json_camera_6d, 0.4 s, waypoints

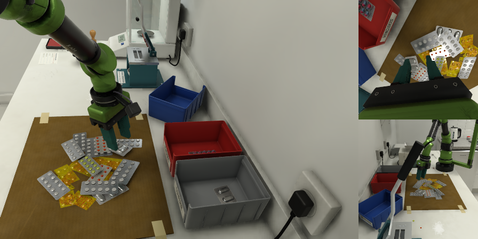R -156 49 682, 5 78 63, -50 56 -66, 41. Camera 539, 12 -81 -58
{"arm": {"position": [-0.156, 0.049, 0.682], "rotation": [0.867, 0.280, -0.412, -0.496, 0.564, -0.661], "gripper": 0.041}}

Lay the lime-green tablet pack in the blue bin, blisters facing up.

{"arm": {"position": [-0.240, 0.089, 0.688], "rotation": [0.728, 0.422, -0.540, -0.685, 0.464, -0.561], "gripper": 0.035}}
